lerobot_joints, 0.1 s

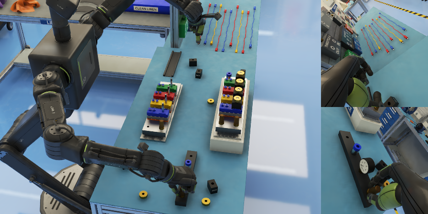R joints 96 64 -99 61 122 -61 -49, 563 -451 41, 0 1 -100, 78 63 1, 9, tips 15 36 124, 24 59 126, 6 61 125, -10 40 64, -21 39 58. L joints 130 42 -134 90 87 -99 122, 508 387 131, 0 3 -100, -3 -100 -3, 24, tips 17 -20 106, 16 -74 107, 7 -44 74, -10 -40 66, -21 -39 60. Torso joints 333. Base. Camera 722 -1368 1122, -18 77 -62, 98 21 -3
{"right_j1.pos": 96.3, "right_j2.pos": 63.9, "right_j3.pos": -99.4, "right_j4.pos": 61.5, "right_j5.pos": 121.9, "right_j6.pos": -61.3, "right_j7.pos": -49.4, "right_grip.pos": 10, "right_thumb_x.pos": 15.4, "right_thumb_y.pos": 35.7, "right_thumb_z.pos": 124.2, "right_index_x.pos": 23.6, "right_index_y.pos": 59.2, "right_index_z.pos": 125.5, "right_middle_x.pos": 6.4, "right_middle_y.pos": 61.0, "right_middle_z.pos": 125.4, "right_ring_x.pos": -10.0, "right_ring_y.pos": 40.0, "right_ring_z.pos": 63.8, "right_little_x.pos": -21.0, "right_little_y.pos": 38.9, "right_little_z.pos": 57.6, "left_j1.pos": 129.9, "left_j2.pos": 42.1, "left_j3.pos": -133.5, "left_j4.pos": 89.6, "left_j5.pos": 86.6, "left_j6.pos": -98.6, "left_j7.pos": 122.4, "left_grip.pos": 25, "left_thumb_x.pos": 16.7, "left_thumb_y.pos": -19.7, "left_thumb_z.pos": 106.1, "left_index_x.pos": 16.4, "left_index_y.pos": -74.1, "left_index_z.pos": 107.3, "left_middle_x.pos": 6.6, "left_middle_y.pos": -43.8, "left_middle_z.pos": 74.2, "left_ring_x.pos": -9.7, "left_ring_y.pos": -40.3, "left_ring_z.pos": 65.7, "left_little_x.pos": -21.4, "left_little_y.pos": -39.3, "left_little_z.pos": 59.8, "t1.pos": 332.7, "forward.pos": 0.0, "left.pos": 0.0, "turn_left.pos": 0.0}

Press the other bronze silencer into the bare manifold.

{"right_j1.pos": 97.2, "right_j2.pos": 63.8, "right_j3.pos": -99.0, "right_j4.pos": 61.3, "right_j5.pos": 121.4, "right_j6.pos": -62.4, "right_j7.pos": -48.8, "right_grip.pos": 0, "right_thumb_x.pos": 16.1, "right_thumb_y.pos": 49.0, "right_thumb_z.pos": 119.8, "right_index_x.pos": 22.2, "right_index_y.pos": 53.4, "right_index_z.pos": 123.9, "right_middle_x.pos": 6.3, "right_middle_y.pos": 53.9, "right_middle_z.pos": 122.4, "right_ring_x.pos": -10.0, "right_ring_y.pos": 40.0, "right_ring_z.pos": 60.8, "right_little_x.pos": -20.0, "right_little_y.pos": 38.9, "right_little_z.pos": 54.6, "left_j1.pos": 129.9, "left_j2.pos": 42.1, "left_j3.pos": -133.5, "left_j4.pos": 89.7, "left_j5.pos": 86.6, "left_j6.pos": -98.6, "left_j7.pos": 122.4, "left_grip.pos": 25, "left_thumb_x.pos": 16.8, "left_thumb_y.pos": -19.7, "left_thumb_z.pos": 106.1, "left_index_x.pos": 16.3, "left_index_y.pos": -74.0, "left_index_z.pos": 107.3, "left_middle_x.pos": 6.6, "left_middle_y.pos": -43.8, "left_middle_z.pos": 73.7, "left_ring_x.pos": -9.8, "left_ring_y.pos": -40.3, "left_ring_z.pos": 65.5, "left_little_x.pos": -21.0, "left_little_y.pos": -39.4, "left_little_z.pos": 59.2, "t1.pos": 332.7, "forward.pos": 0.0, "left.pos": 0.0, "turn_left.pos": 0.0}
